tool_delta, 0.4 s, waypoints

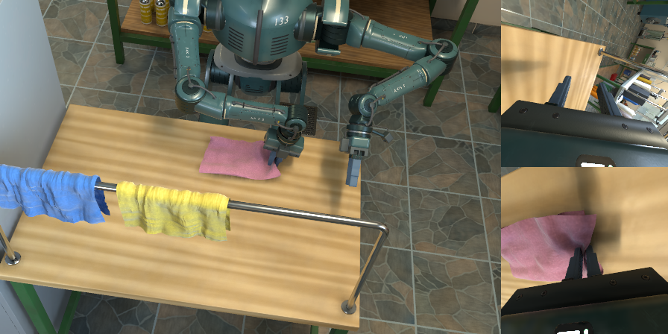R 169 1395 1103, -21 98 2, 97 21 -10, 9. L 362 1254 935, -9 65 -75, -8 -76 -64, 49. Base. Camera 2210, 6 79 61, 100 -7 0

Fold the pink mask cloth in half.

R499495503505500500492 L501500499 B500500500
